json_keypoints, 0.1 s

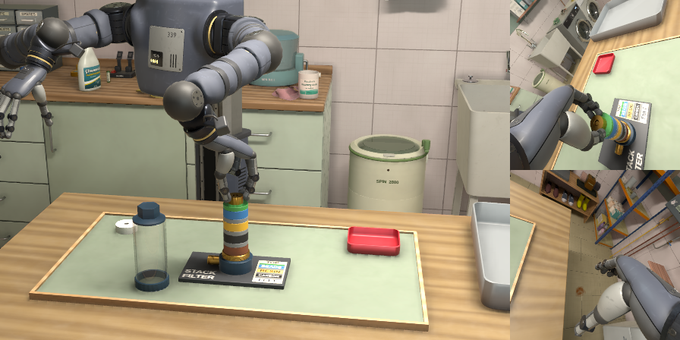R 594 8 241, 0 0 -100, 100 0 0, 96, tips 15 -12 123, 21 106 124, 4 106 125, -13 107 122, -28 104 102. L 528 543 179, 1 0 -100, 94 -34 1, 23, tips 14 -26 124, 24 -63 125, 6 -65 125, -10 -43 56, -22 -42 51. Base. Camera 1605 1353 693, -77 -55 -33, -58 81 0
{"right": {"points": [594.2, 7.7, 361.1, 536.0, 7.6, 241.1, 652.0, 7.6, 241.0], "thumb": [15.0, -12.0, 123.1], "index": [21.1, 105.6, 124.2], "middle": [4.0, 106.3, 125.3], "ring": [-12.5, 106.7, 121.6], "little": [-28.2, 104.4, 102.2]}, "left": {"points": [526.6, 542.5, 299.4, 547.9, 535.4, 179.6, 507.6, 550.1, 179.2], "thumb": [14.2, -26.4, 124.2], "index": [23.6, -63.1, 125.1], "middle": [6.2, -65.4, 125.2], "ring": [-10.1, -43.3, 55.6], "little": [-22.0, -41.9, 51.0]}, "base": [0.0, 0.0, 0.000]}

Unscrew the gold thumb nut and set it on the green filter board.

{"right": {"points": [593.5, 7.5, 361.3, 535.5, 7.5, 241.4, 651.5, 7.4, 241.3]}, "left": {"points": [525.5, 541.8, 299.1, 539.0, 536.5, 179.2, 512.7, 546.3, 179.1], "thumb": [14.8, -32.3, 123.2], "index": [23.6, -61.1, 124.6], "middle": [6.2, -62.9, 124.7], "ring": [-10.2, -43.6, 55.3], "little": [-21.6, -41.9, 51.1]}, "base": [0.1, 0.0, 0.000]}
